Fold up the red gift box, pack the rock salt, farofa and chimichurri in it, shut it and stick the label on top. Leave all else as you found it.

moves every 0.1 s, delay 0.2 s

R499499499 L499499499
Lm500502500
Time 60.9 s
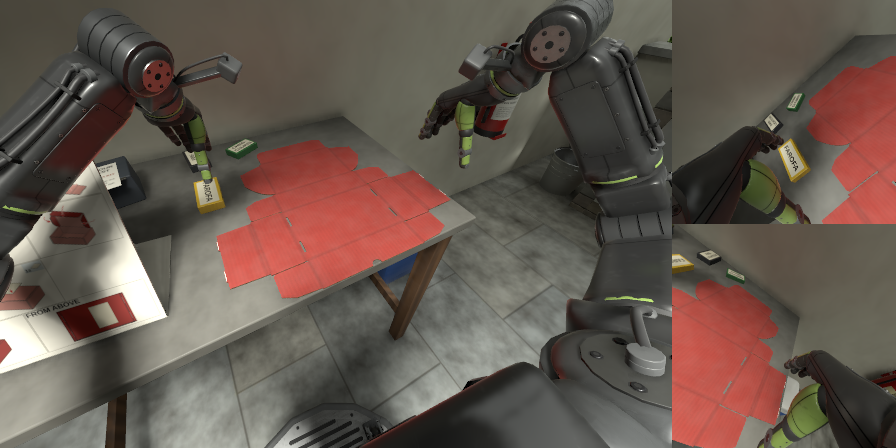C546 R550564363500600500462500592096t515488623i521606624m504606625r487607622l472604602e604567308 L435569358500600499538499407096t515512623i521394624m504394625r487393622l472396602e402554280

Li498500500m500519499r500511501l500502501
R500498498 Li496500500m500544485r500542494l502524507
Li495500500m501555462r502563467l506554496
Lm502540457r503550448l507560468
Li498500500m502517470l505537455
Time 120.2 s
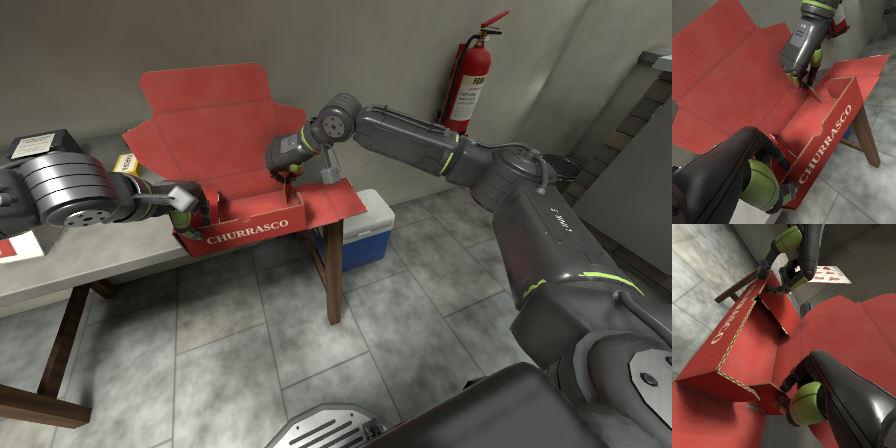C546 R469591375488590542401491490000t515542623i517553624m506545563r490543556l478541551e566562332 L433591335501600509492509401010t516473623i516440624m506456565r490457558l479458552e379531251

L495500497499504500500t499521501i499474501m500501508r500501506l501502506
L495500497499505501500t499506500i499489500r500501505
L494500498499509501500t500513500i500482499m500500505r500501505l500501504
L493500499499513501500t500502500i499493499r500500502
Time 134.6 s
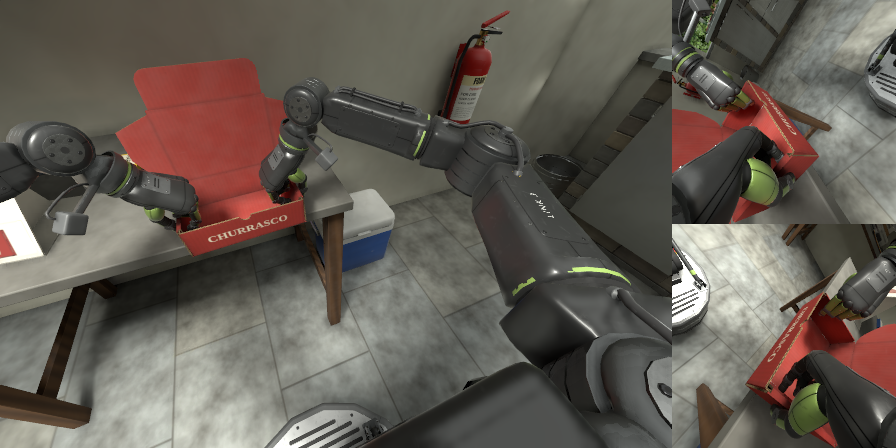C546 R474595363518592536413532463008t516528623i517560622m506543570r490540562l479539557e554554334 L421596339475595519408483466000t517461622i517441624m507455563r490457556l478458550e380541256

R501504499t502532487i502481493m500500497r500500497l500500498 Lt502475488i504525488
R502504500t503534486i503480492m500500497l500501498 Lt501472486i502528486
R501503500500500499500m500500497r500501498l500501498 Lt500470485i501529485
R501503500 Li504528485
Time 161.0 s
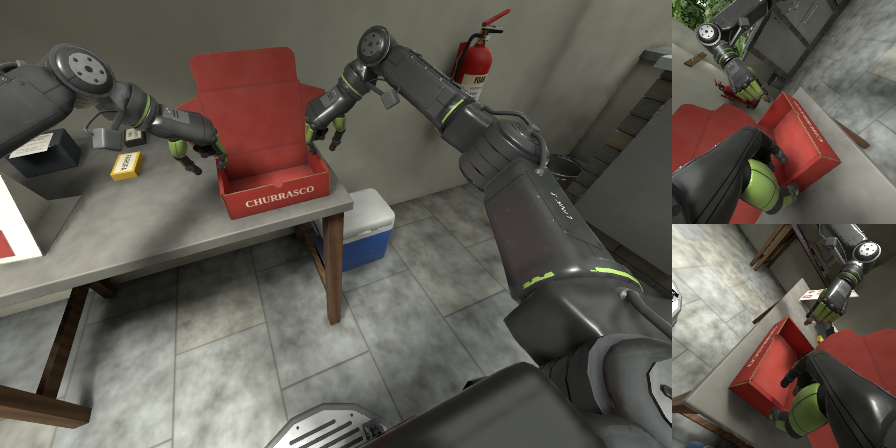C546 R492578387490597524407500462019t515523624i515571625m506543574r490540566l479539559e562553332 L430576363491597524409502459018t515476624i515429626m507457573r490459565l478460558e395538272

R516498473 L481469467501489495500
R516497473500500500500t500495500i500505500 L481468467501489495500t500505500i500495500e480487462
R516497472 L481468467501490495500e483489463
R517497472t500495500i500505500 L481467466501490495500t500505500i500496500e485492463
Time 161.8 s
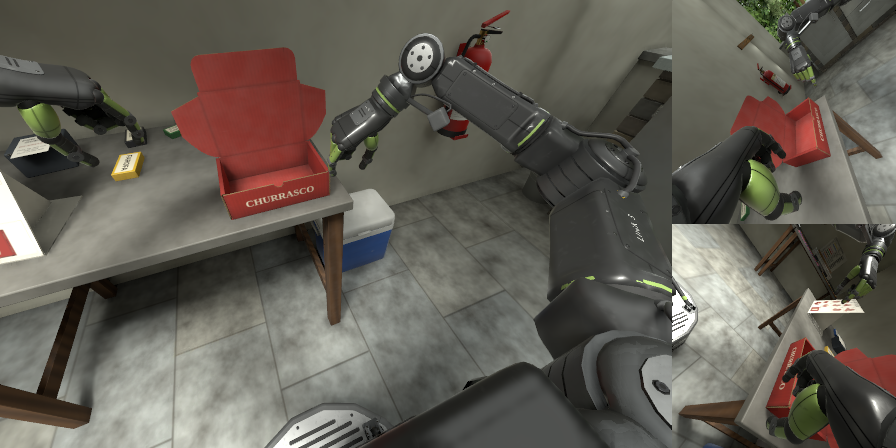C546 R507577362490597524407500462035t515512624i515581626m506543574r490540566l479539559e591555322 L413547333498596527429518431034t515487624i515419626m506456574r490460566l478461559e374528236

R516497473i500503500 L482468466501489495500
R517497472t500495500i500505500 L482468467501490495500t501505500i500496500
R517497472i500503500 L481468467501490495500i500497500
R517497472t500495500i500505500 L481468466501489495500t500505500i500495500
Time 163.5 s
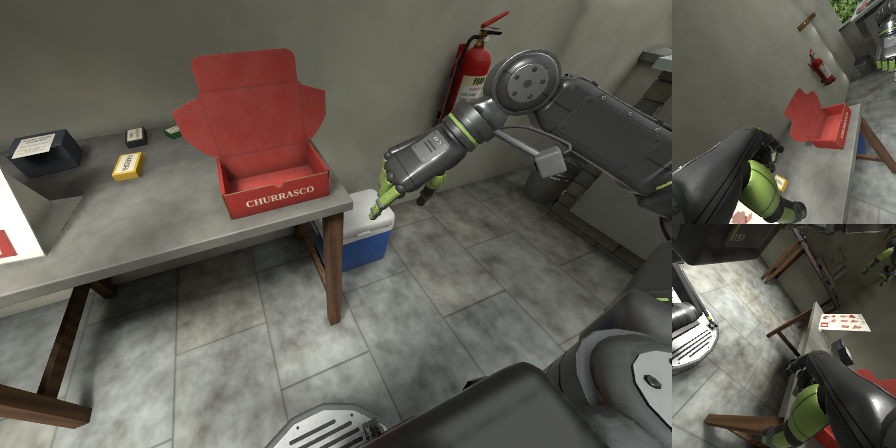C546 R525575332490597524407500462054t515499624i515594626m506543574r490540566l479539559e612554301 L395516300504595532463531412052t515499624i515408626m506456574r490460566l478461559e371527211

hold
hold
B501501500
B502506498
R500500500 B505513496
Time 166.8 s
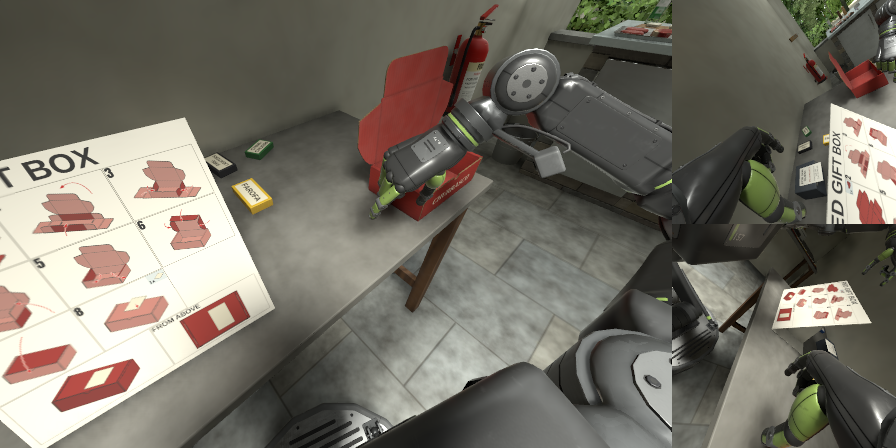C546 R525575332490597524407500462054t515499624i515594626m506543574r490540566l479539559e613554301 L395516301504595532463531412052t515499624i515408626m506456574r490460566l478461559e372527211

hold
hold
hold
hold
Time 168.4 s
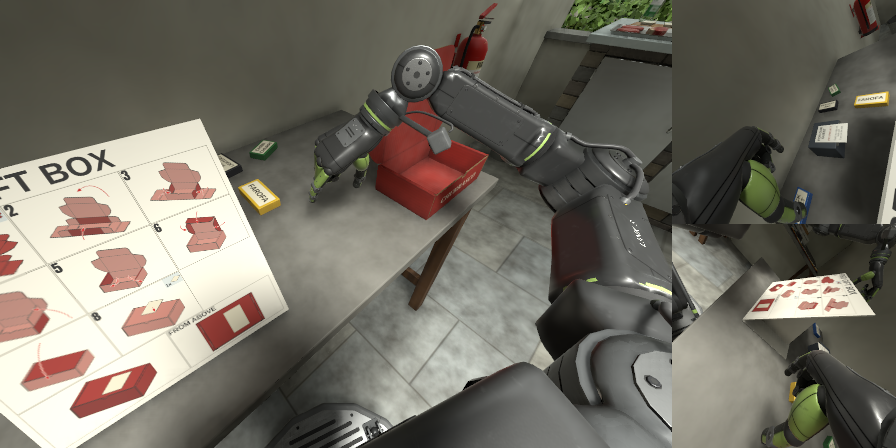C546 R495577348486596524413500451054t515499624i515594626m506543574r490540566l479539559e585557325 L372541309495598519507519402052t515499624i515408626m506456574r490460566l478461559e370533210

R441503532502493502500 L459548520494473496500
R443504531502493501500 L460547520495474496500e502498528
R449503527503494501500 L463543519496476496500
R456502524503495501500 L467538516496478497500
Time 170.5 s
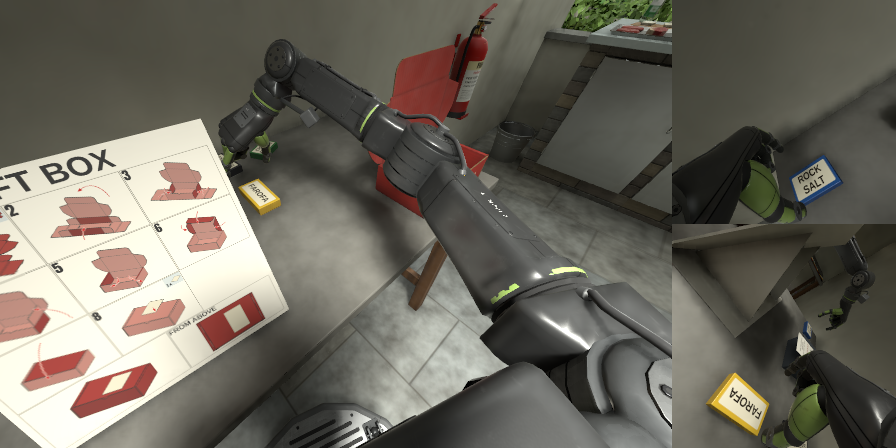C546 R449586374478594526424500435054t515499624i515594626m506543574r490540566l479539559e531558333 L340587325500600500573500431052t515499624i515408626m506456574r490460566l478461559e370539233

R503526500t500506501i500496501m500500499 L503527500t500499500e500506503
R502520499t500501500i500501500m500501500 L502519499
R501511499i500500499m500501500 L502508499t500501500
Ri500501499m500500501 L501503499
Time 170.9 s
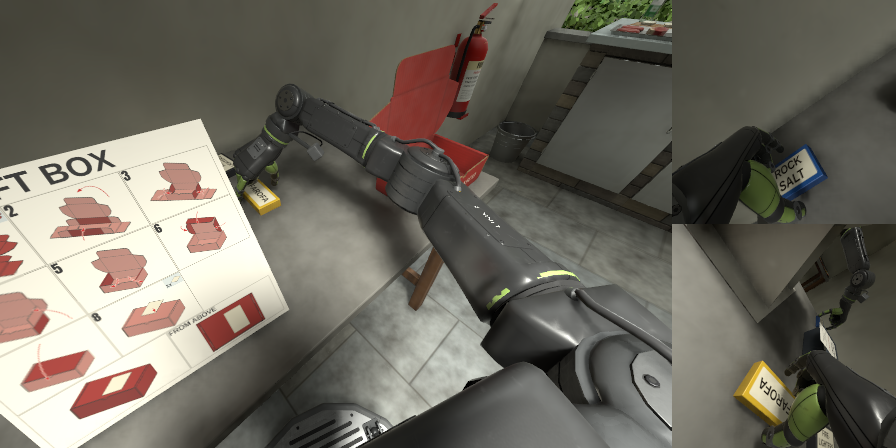C546 R450600375478594526424500435051t515502625i515592626m506543574r490540566l479539559e533564332 L341602325500600500573500431051t515498624i515408626m506456574r490460566l478461559e370542233

hold
Rt500505500i500494500 L501498500t500493500i500505500
Rt500512500i500487500 Lt500488500i500511500
Rt500512500i500487500 Lt500488500i500511500
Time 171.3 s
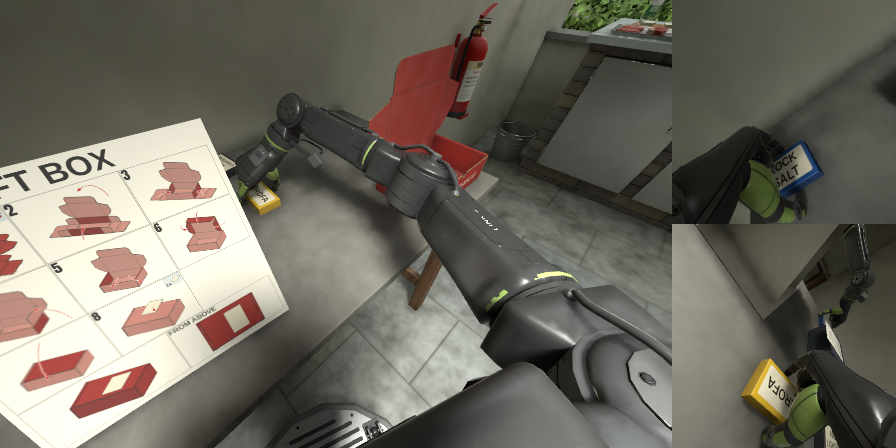C546 R450602375478594526424500435053t515501624i515593625m506544575r490540566l479539559e532564332 L341604325500600500573500431051t515498624i515408626m506456574r490460566l478461559e370543233

Rt500511500i500494500 Lt500489500i500510500
Rt500498500 Lt500499500i500501500
Rt501502500i501495500m500500499 Lt500497500i500503500m500500498r500500498l501499498
Rt501506499i501490499m500500497r500501498l500500498 Lt501493499i501508499m501500497r500500497
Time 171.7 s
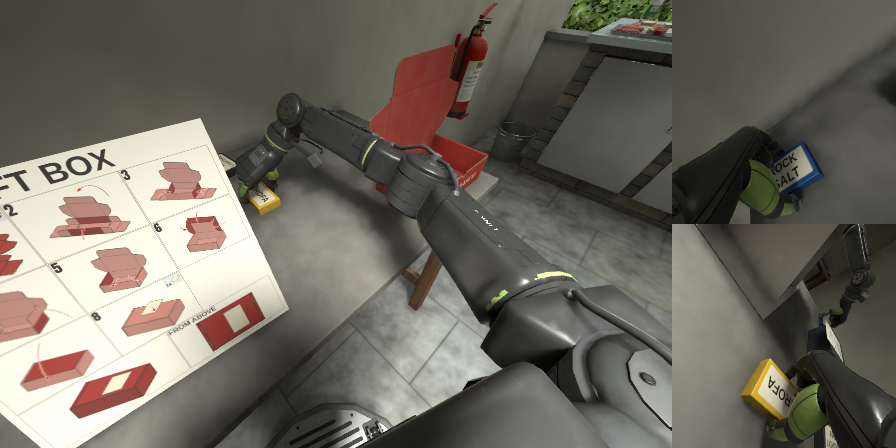C546 R450602375478594526424500435036t515512625i515582625m506544575r490540566l479539559e532564332 L341603325500600500573500431033t515486624i515419626m506456574r490460566l478461559e370543233

Rt501511499i501488499r500500497 Lt501492499m501500497r500500497l501500497
Rt500511499m500500497r500500497l501500497 Lt501488499i501512499m500500497r500500497l500500498
Rt500513499i501488499m500500497r500500497 Lm500500497r500500497l500500498
Rm500500497r500500497l501500498 Lt500488499i500512499m500500497r500500497l500500498
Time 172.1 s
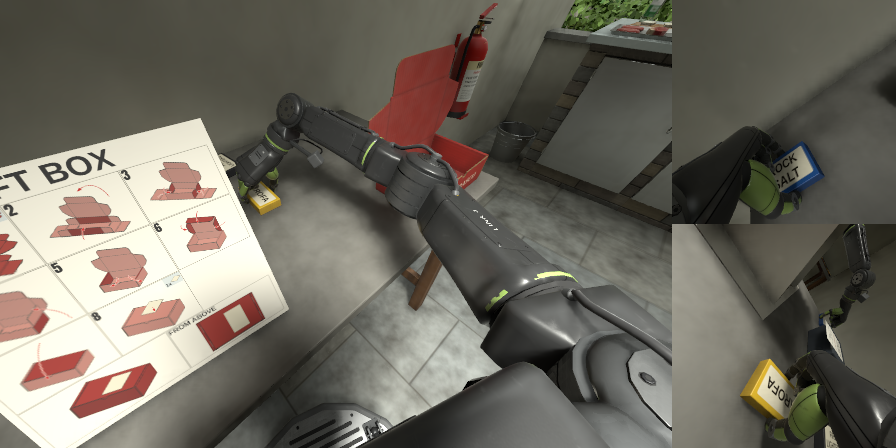C546 R450602375478594526424500435035t515511624i515579625m506544572r490540563l479540557e532564332 L341603325500600500573500431032t515485624i515420625m507456571r490460563l479461557e370543233

Rm500500497r500500497l500500498 Lm500500497r500500497l501499498
Rm500500497r500500497l500500498 Lm500500497r500500497l501499498
hold
Rm500500497r500501497l500501498 Lm500500497r500499498l500500498
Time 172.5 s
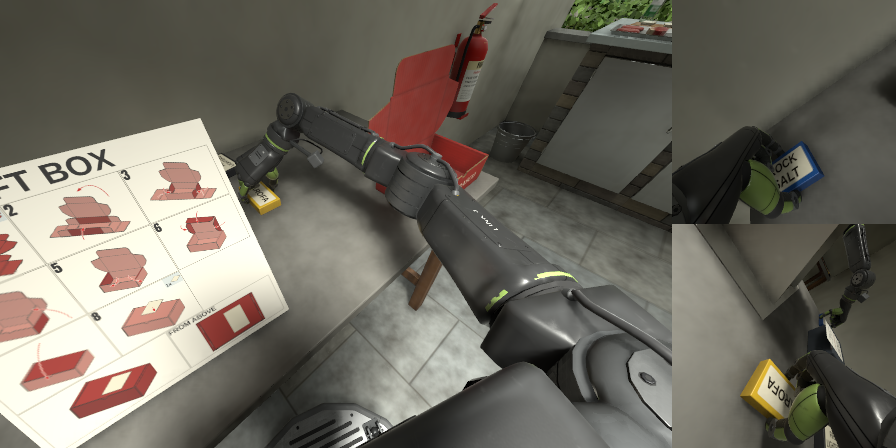C546 R450602375478594526424500435035t515511624i515579625m506544569r490540561l479540555e532564332 L341603325500600500573500431032t515485624i515420626m506456568r490460560l479460554e370543233

hold
R502498499m500500497l500501498 L502497499
Lm500499498r499499499l500499499
Rm500501498r499501499l500501499
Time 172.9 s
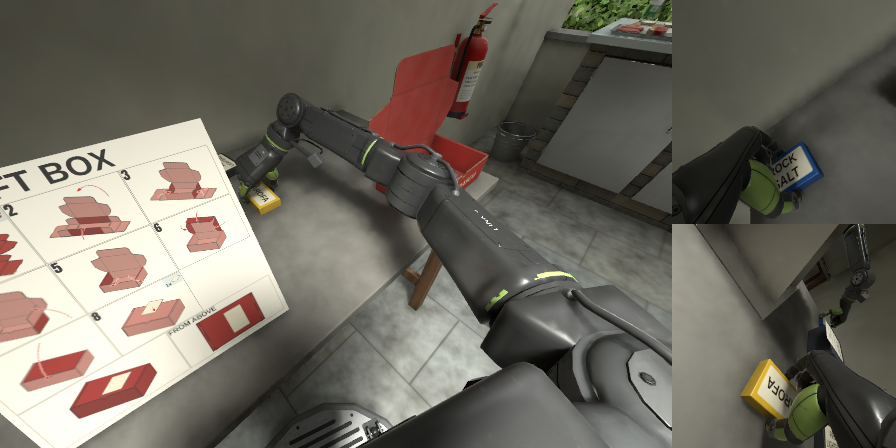C546 R450602375478594526424500435035t515511624i515579625m506544565r490541557l479541552e532564332 L341603325500600500573500431032t515485624i514420626m506456564r491459558l479460552e370543233

hold
Li502512498r500499499
R501487499r500502499 L501487499
R501467500 L501467499
R503453499 L503451499
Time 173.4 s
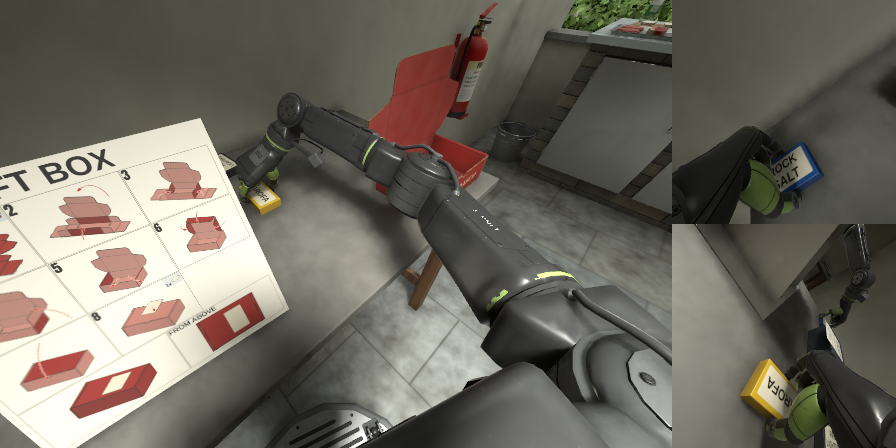C546 R450602375478594526424500435035t515511624i515579625m506545563r490541556l478542551e533564332 L341603325500600500573500431032t515485625i515420625m506455562r490458557l478459551e370542233

R507452497 L506446497500502501500
R519461494e518482503 L513447493501508502500e501484489
R536473489e540492505 L523449488503515503500e499486478
R551484484e557502503 L533449484504520504500
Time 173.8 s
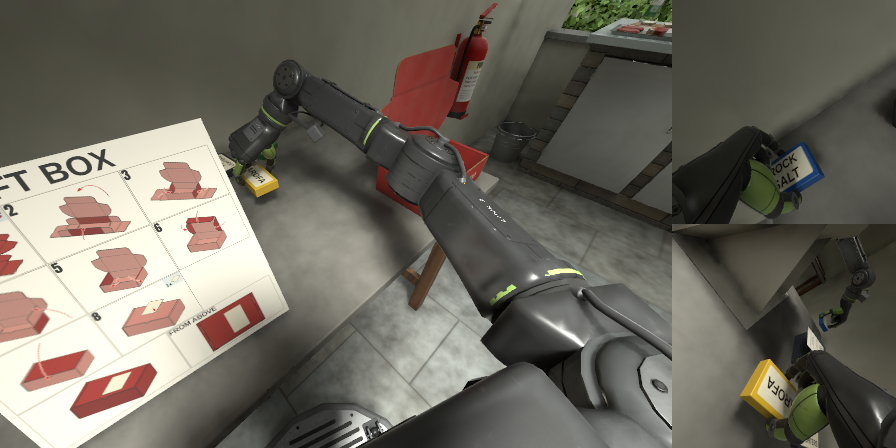C546 R451586375478594526424500435035t515511624i515579625m506545563r490543556l478542551e533556333 L342586325499600500572501430032t515485625i515420625m506455562r490458556l479459551e371537231

R561490480 L540448480504524505500
R565493479 L543447479505527504500
R566495479 L543449479506527504500
R565496478 L542449479506527504500
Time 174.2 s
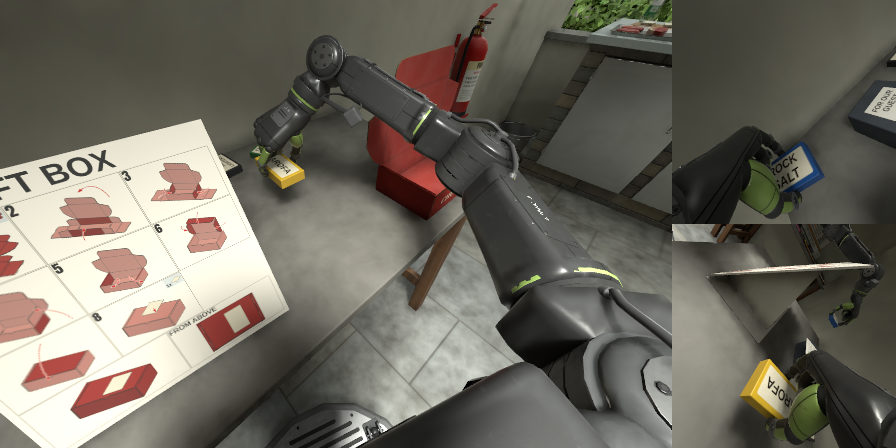C546 R474578367478594526424500435035t515511624i515579625m506545563r490543556l478542551e562557333 L356562318494600508545510411032t515485625i515421625m506455562r490458556l479459551e370533216

R565496479e560502476 L542449478506527503500
R566495479500499500500 L542449479506527502500
R566495479 L542449479507527501500
R554496482 L541448479507528500500e504489498
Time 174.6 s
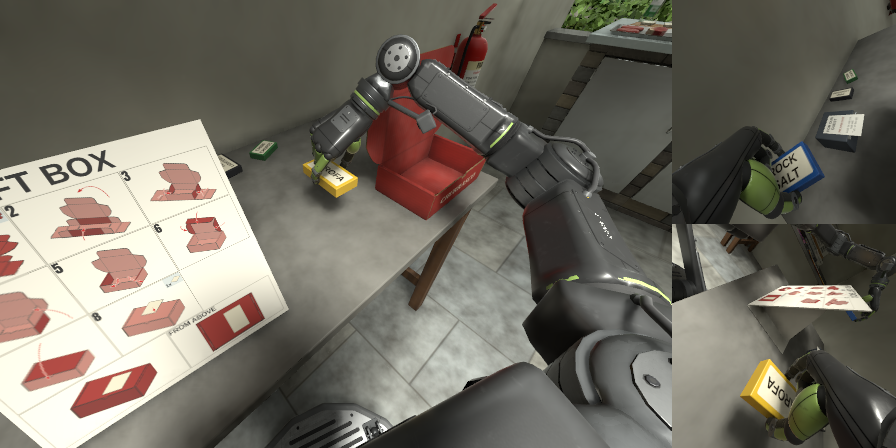C546 R498577359478594526424500435035t515511624i515579625m506545563r490543556l478542551e582559327 L372543310493598518511519402032t515485625i515421625m506455562r490458556l479459551e369533210

R532497490 L541449479507527500500
R514499496 L532460484505521500500
L514481493502510500500
R500499500 L502495499
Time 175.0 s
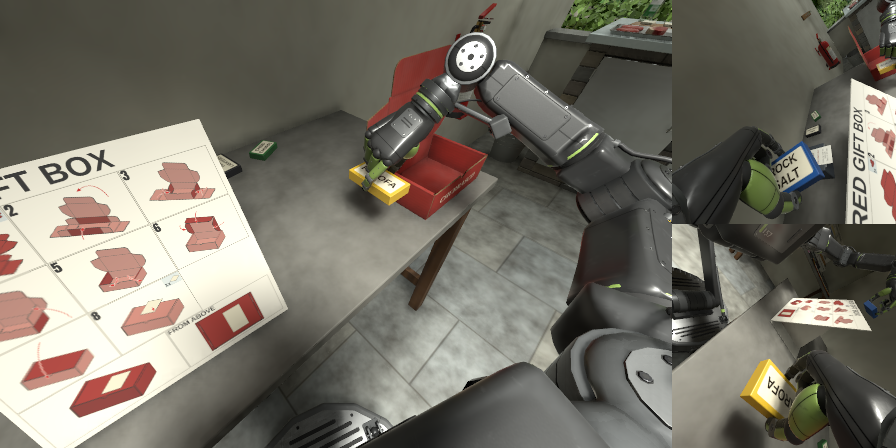C546 R520575352477594526424500435035t515511624i515579625m506545563r490543556l478542551e599558315 L391518301502595531468530410032t515485625i516421625m506455562r490458556l479459551e371528210

hold
hold
hold
hold
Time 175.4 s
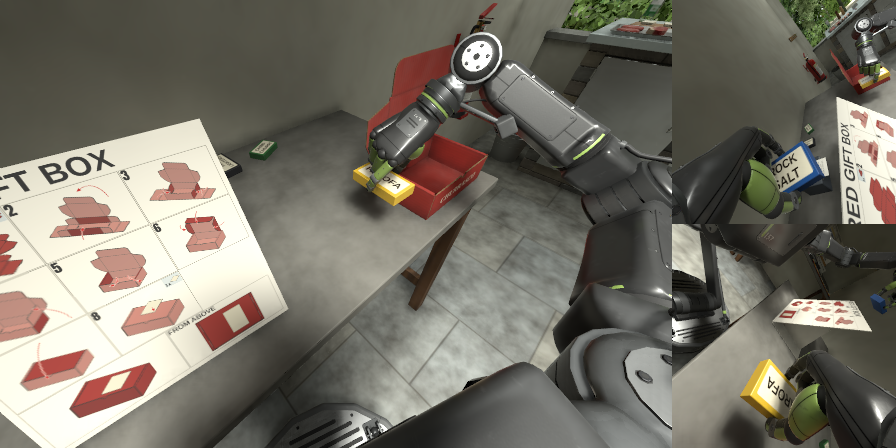C546 R521575352478594526424500435035t515511624i515579625m506545563r490543556l478542551e600558315 L393516300503595532463531412032t515485625i516421625m506455562r490458556l479459551e371527210

L500500500
hold
hold
hold
Rt502513499 B500498500
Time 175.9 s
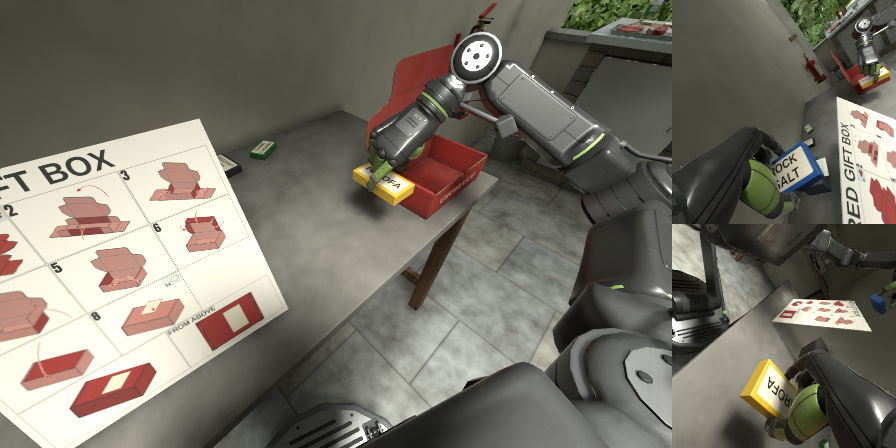C546 R521575352478594526424500435035t515511624i515579625m506545563r490543556l478542551e600558315 L393516300504595532463531412032t515485625i516421625m506455562r490458556l479459551e371528210

R500499499 B501491498
B501481495
B502471493
B502462491
B503454490
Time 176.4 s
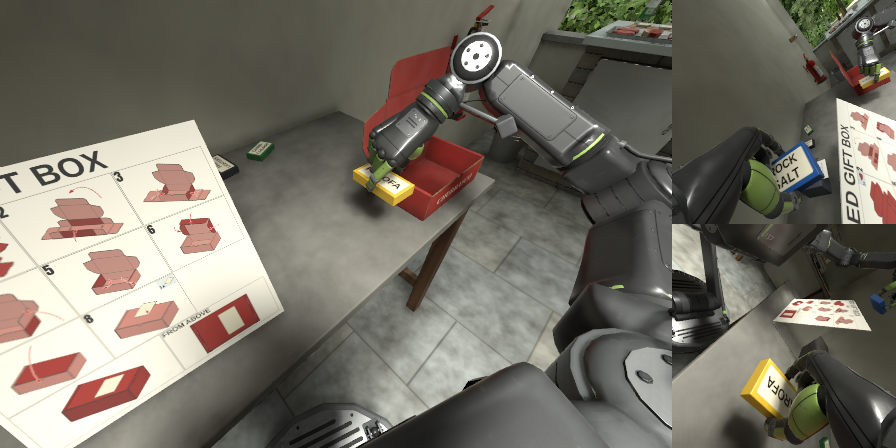C546 R521575352478594526424501435035t516512624i515579625m506545563r490543556l478542551e601558316 L393517301504595532464531412033t515485625i516421625m506455562r490458556l479459551e372528211

B503447488
B504442487
B504438485
Rt500512499 B504435485
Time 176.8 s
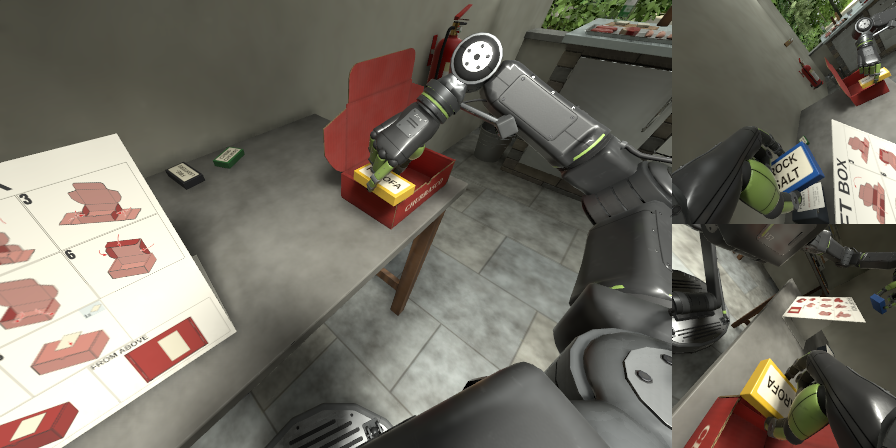C546 R521575352478594526424500435035t516512624i515579625m506545563r490543556l478542551e603558316 L393516301504595532463531412033t515485625i516421625m506455562r490458556l479459551e374528213

B504434484
Lt501487498i500511499r500499499l500499500 B504435485
B504437485
B503439486
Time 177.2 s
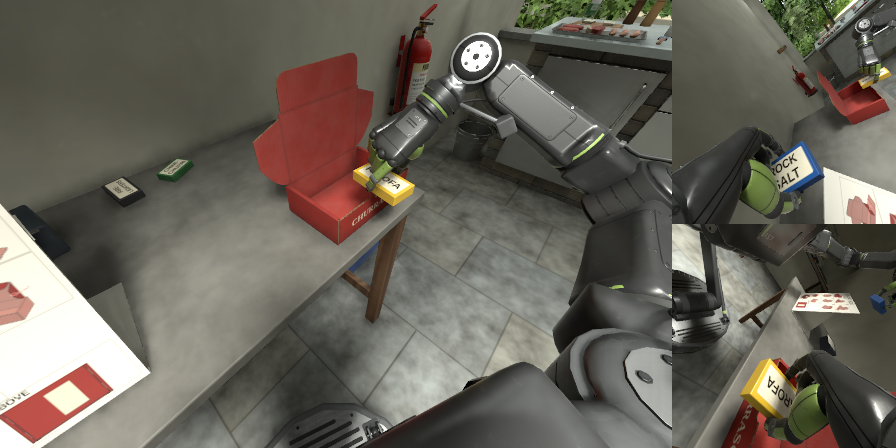C546 R521575352478594526424500435035t516512624i515579625m506545563r490543556l478542551e600558315 L393516300504595532464531412033t515485625i516421625m506455562r490458556l479459551e371528210

B503443487
B503450488
B503457489
B502466492
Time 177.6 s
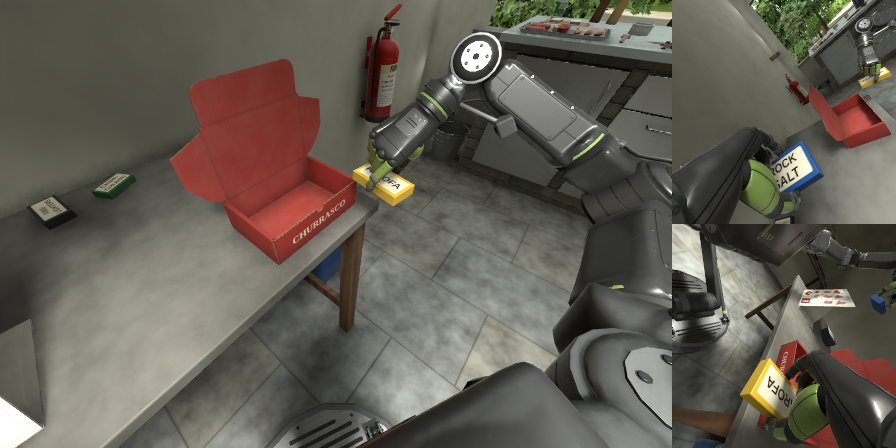C546 R521575352477594526424500435035t516512624i515579625m506545563r490543556l478542551e599558315 L393516300504595531463530412032t515485624i515420625m506455562r490457556l478458551e371528210

B502475494
B501484496
hold
hold
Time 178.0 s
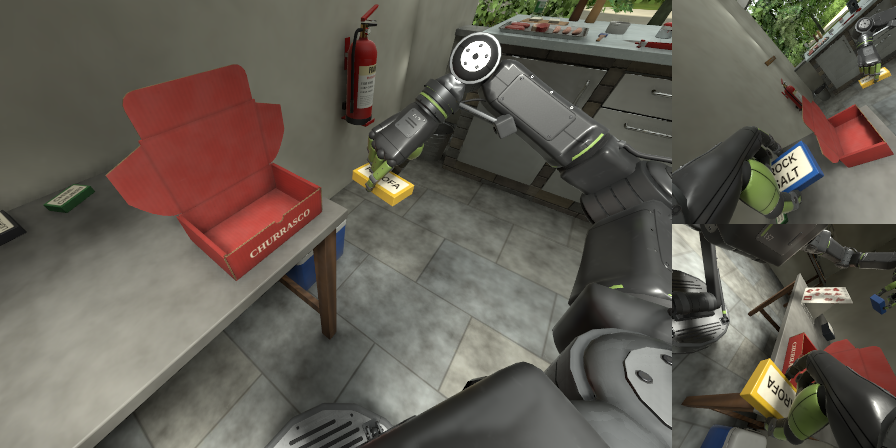C546 R520575352477594526424500435035t516512624i515579625m506545563r490543556l478542551e598558315 L393516300503595531463530412032t515485624i514420625m506455562r490457556l478458551e370528210

Rt499512499
hold
hold
hold
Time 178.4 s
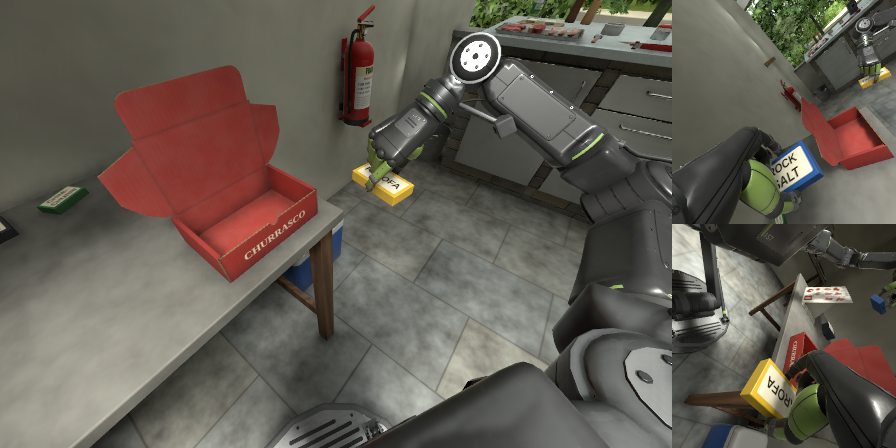C546 R521575352478594526424500435035t516512624i515579625m506545563r490543556l478542551e600558315 L393516300504595532464531412032t515485624i514420625m506455562r490457556l478458551e371528211

hold
hold
hold
L524499512499502500500
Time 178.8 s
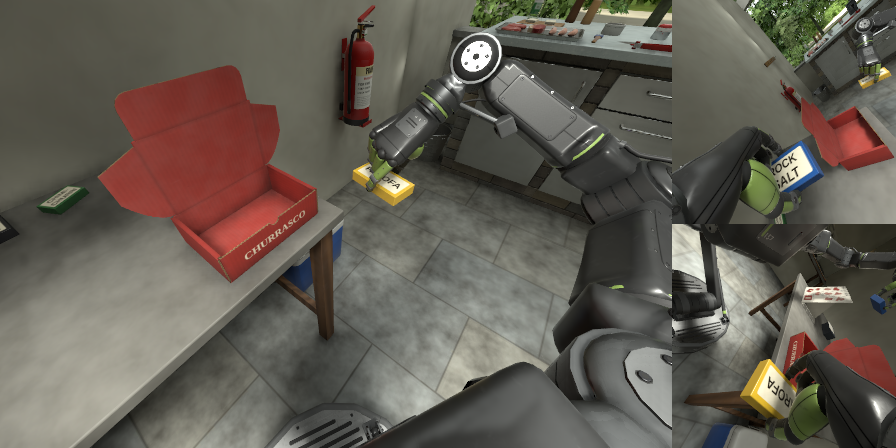C546 R521575352478594526424500435035t515512624i515579625m506545563r490543556l478542551e599558315 L393516300504595532463531412032t515485624i514420625m506455562r490457556l478458551e371528210

L548499526497504500500
L559499533496505501500e512475533
L557500532497504501500e515475533
L554505530497504500500e516479533
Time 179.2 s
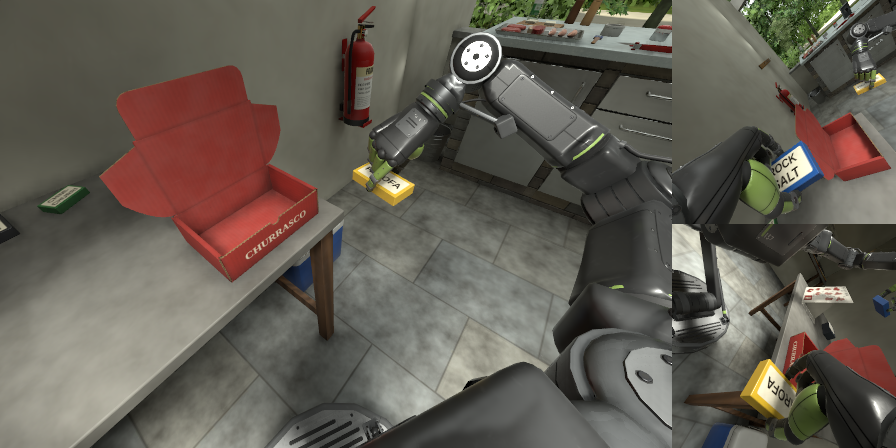C546 R521575352478594526424500435035t515512624i515579625m506545563r490543556l478542551e600558315 L406516308505596528460528413032t515485624i514420625m506455562r490457556l478458551e373524216

L549511529497505500500t500488498i502512499e515485534
L542519530497505500500e514491533
L537527530497504500500e513496532
L532535530497504500500e511502531
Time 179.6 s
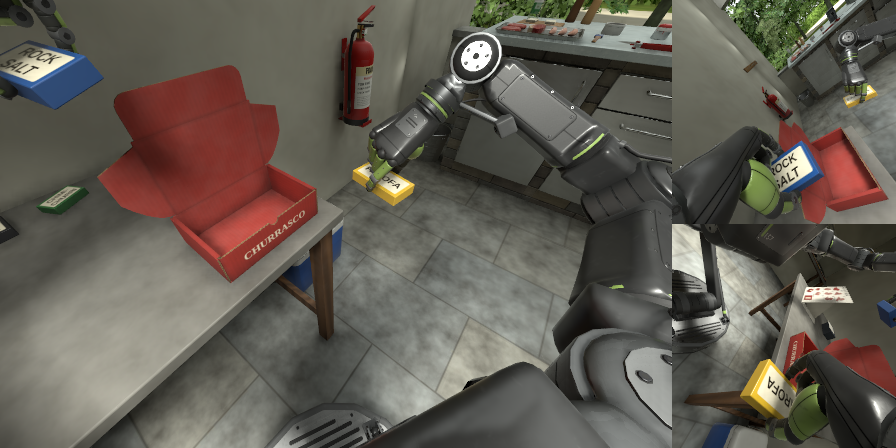C546 R521575352478594526424500435035t515512624i515579625m506545563r490543556l478542551e599558315 L428520321506597523454523414032t515485624i515420625m506455562r490457556l478458551e379515231

L528541530498504500500e510506531
L525547530497504501500e510511532
L523549530497504501500e511514534
L522549530497504500500e513516534
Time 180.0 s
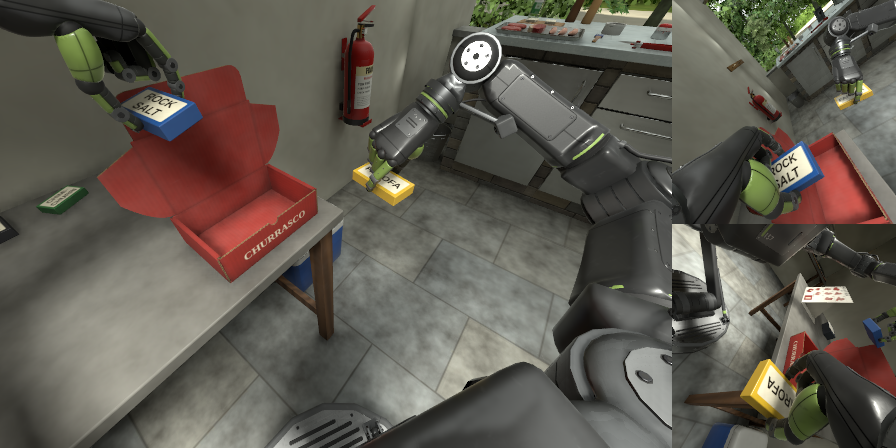C546 R521575352478594526424500435035t515512624i515579625m506545563r490543556l478542551e599558315 L443540336506598516448517416032t515485624i516420625m506455562r490457556l478458551e386516249

L522550530498504500500e515517534
L522550530498504501500e518520535
L523549530497504501500e521523536
Rt501512499 L522549530497504501500e524526535
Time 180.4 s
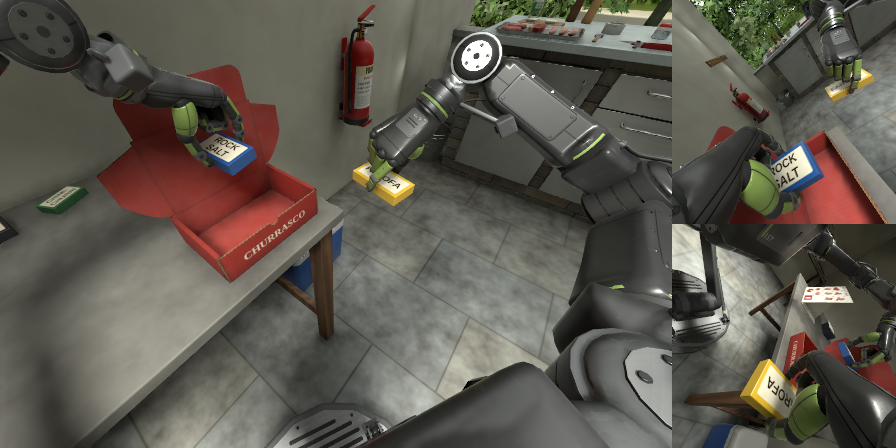C546 R521575352478594526424500435035t515512624i515579625m506545563r490543556l478542551e599558315 L452559348506599512443513419032t515485624i516420625m506455562r490457556l478458551e390521260

L520546528498504500500e525526532
L512528516499502500500e516518519
L504507504e505507506
L499497498501500500500e501500501
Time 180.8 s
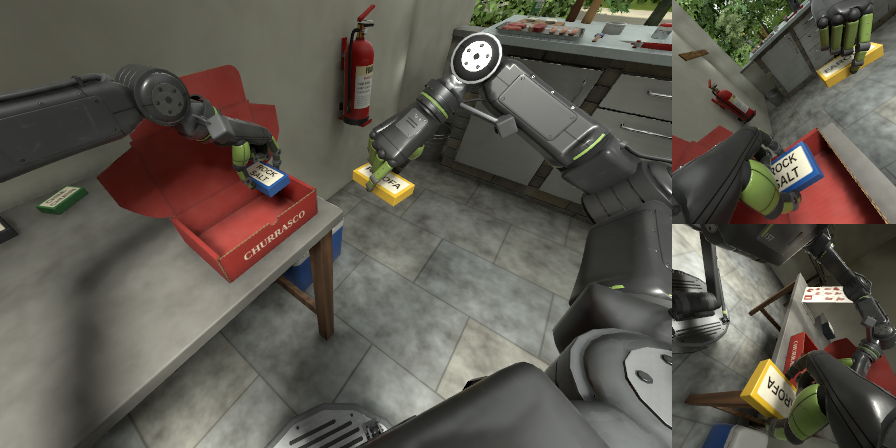C546 R521575352478594526424500435035t515512624i515579625m506545563r490543556l478542551e599558314 L461580360506600506438509422032t515485624i516420625m506455562r490457556l478458551e400532275

hold
hold
hold
hold
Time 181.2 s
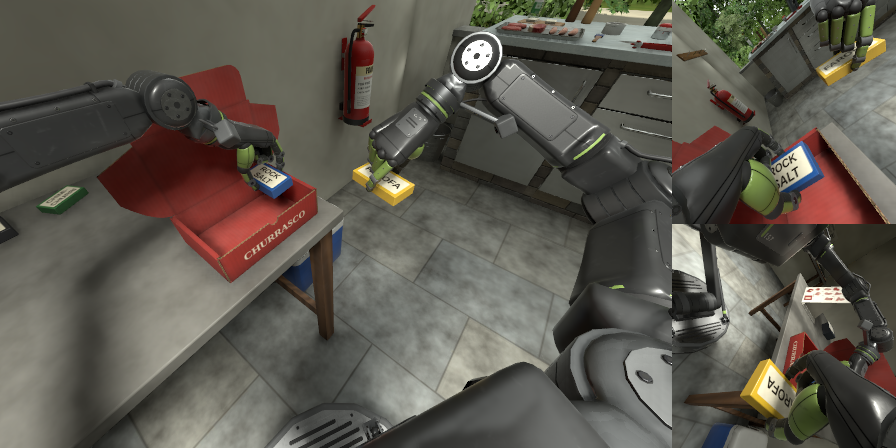C546 R521575352478594526424500435035t515512624i515579625m506545563r490543556l478542551e599558315 L462581361506600507438509422032t515485624i516420625m506455562r490457556l478458551e402533276

hold
L498498498
L498498498
hold
hold
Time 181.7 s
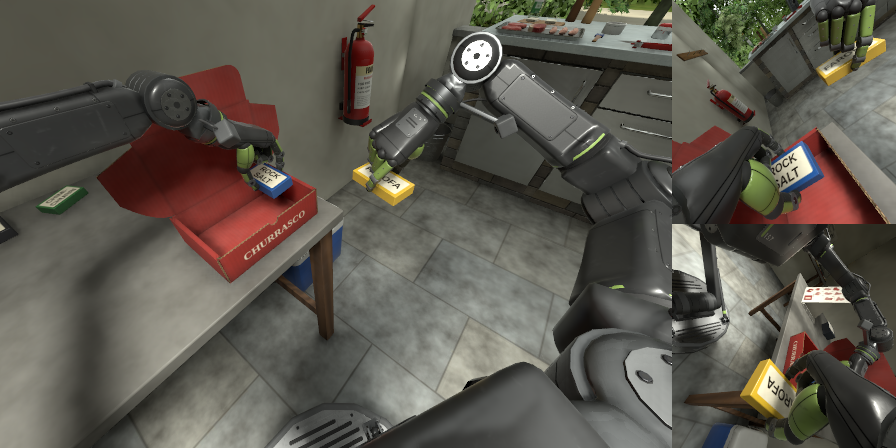C546 R521575352478594526424500435035t515512624i515579625m506545563r490543556l478542551e599558314 L461581361506600507438509422032t515485624i516420625m506455562r490457556l478458551e401533276

L501516500
L502534502
L502540501
L500534500e500516504
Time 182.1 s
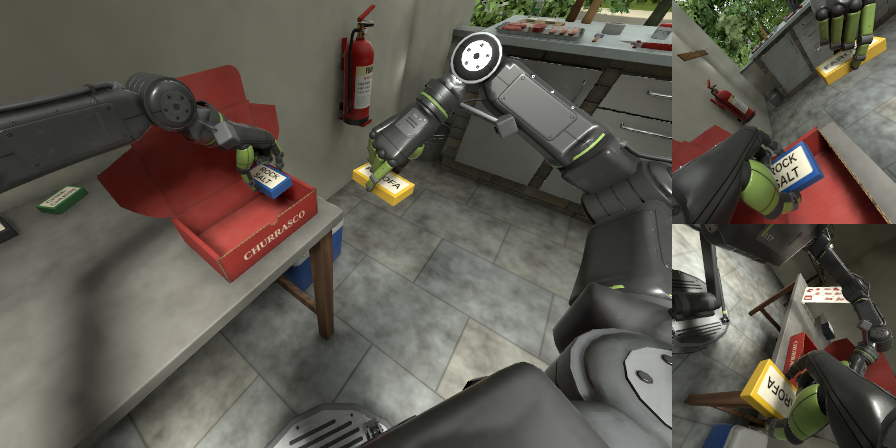C546 R521575352478594526424500435035t515512624i515579625m506545563r490543556l478542551e599558315 L462586361505600507438509422032t515485624i516420625m506455562r490457556l478458551e401537278

L499528498e501512504
L500521498t502488499e501508502
L500511498
Lt501491499i500509499
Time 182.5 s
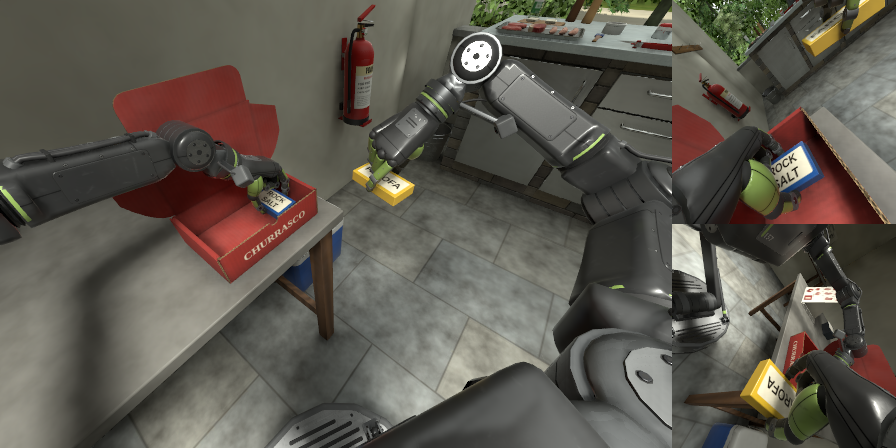C546 R521575352478594526424500435035t515512624i515579625m506545563r490543556l478542551e599558314 L462601361506600507438509422032t515485624i516420625m506455562r490457556l478458551e401543279

L499500498t500497500i500503500
Lt499501500i500499500
L498500498t500503500i501497500
Lt500503500i500498500
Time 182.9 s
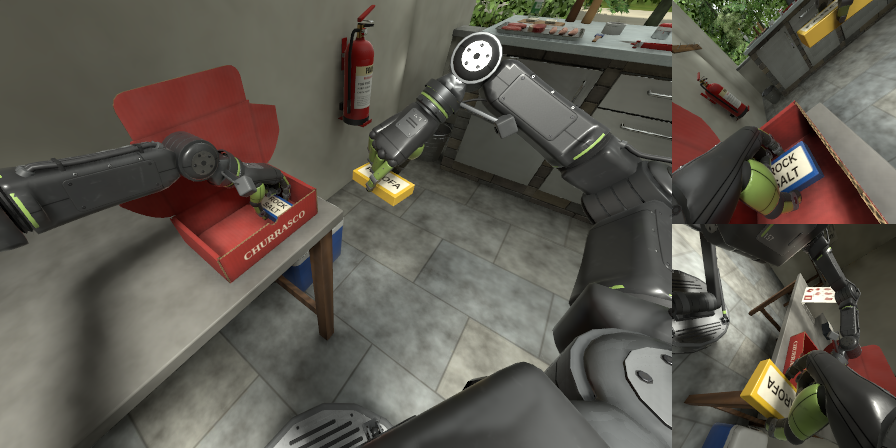C546 R521575352478594526424500435035t515512624i515579625m506545563r490543556l478542551e599558314 L462602361506600507438509422033t515485624i515419625m506455562r490457556l478458551e401543279

Li500499500
Lt500505500i500497500m500501502r500501501l500501501
Lt500504500m500501506r500501502l500500503
Li499499500r500501505l500501504
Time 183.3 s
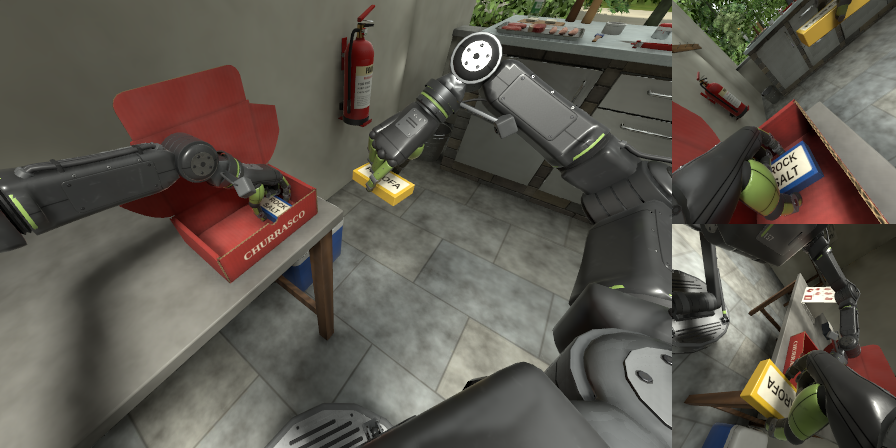C546 R521575352478594526424500435035t515512624i515579625m506545563r490543556l478542551e599558314 L462603361506600507438509422037t515488624i516416625m506455562r490457556l478458551e401543278

Lm500500506r500501504l501502506
L499498498t501501500i499500500m500500506r500501506
Lt500501500m500500505r500501505l500501502
Lt500501500r500501504l500500502
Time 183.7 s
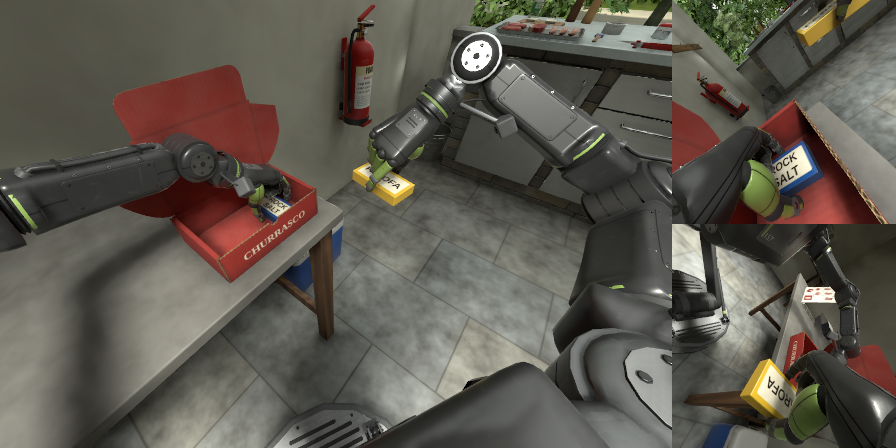C546 R521575352478594526424500435035t515512624i515579625m506545563r490543556l478542551e599558314 L462603361506600507438509422041t515492624i515414625m506456570r490459561l478460556e401543278

Rt502512499i500488498 Lr500500502
Lm500500501r500500501
Ll501501501
hold
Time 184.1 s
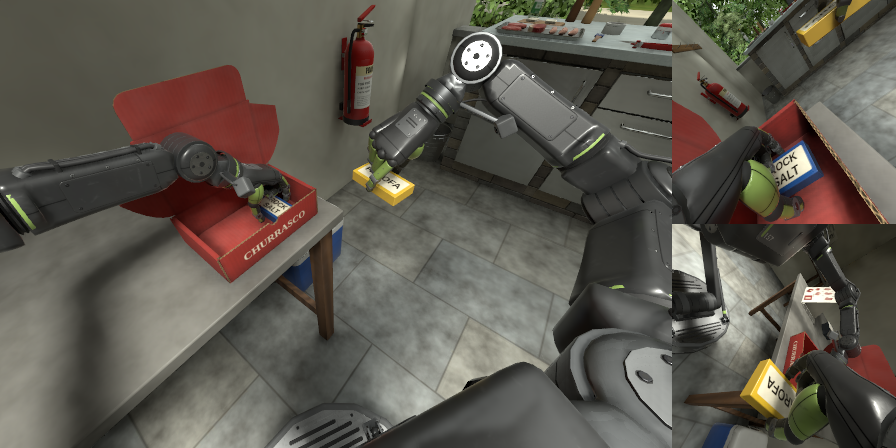C546 R521575352478594526424500435035t516511624i515579625m506545563r490543556l478542551e599558314 L462602361506600507438509422042t515492624i514414625m506456574r490460565l478460559e401543278

L500496499
L500478499
Rt499513499 L499458498
L497448496
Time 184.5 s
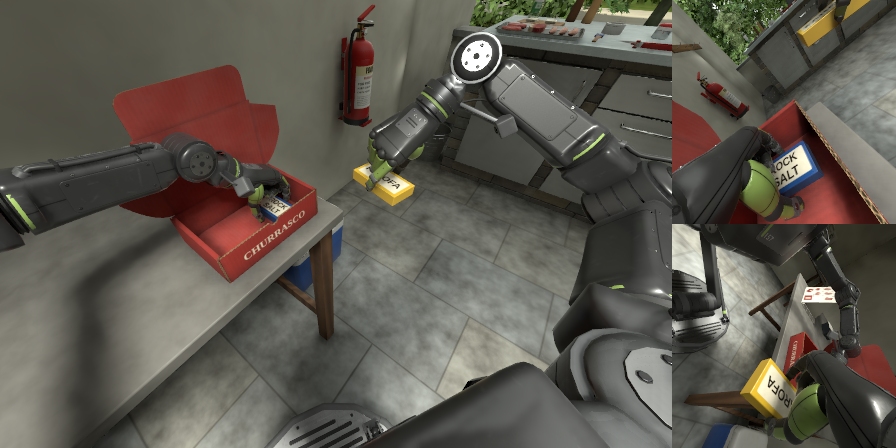C546 R521575352478594526424500435035t517511624i514579625m506545563r490543556l478542551e599558314 L462601361505600507438509422042t515493624i514414625m506456574r490460566l479461560e401542278

L495448492t500502500i501498500e498475491
L489447484501498500500e490471482
L483446475503497499500t500504500i500496500e482471473
L478444469504496499500e478473467
